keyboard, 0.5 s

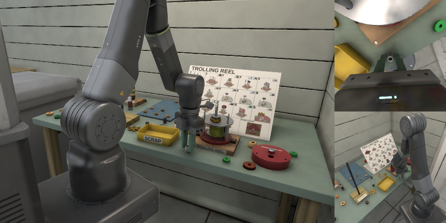R 81 392 742, 0 100 0, 57 0 -82, 29. Base. Camera 417, 1 33 94, 100 -2 0

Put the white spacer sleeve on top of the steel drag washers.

> r6 x29
